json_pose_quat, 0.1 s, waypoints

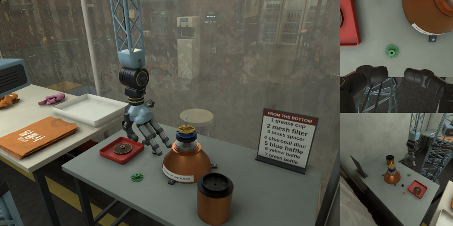R 387 -363 177, 0 1 -100, -40 -92 -1, 26, tips 0 -26 158, 30 125 156, 0 23 160, -30 125 157. Camera -402 -689 693, 88 22 -42, 22 -97 -3
{"arm": {"position": [0.387, -0.363, 0.177], "rotation": [0.003, -0.979, 0.202, -0.001], "gripper": 0.026, "thumb": [0.000, -0.026, 0.158], "index": [0.030, 0.125, 0.156], "middle": [0.000, 0.023, 0.160], "ring": [-0.030, 0.125, 0.157]}}

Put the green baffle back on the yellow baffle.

{"arm": {"position": [0.373, -0.341, 0.086], "rotation": [-0.002, -0.929, 0.371, 0.000], "gripper": 0.025, "index": [0.030, 0.124, 0.157], "middle": [0.000, 0.022, 0.160], "ring": [-0.030, 0.124, 0.158]}}
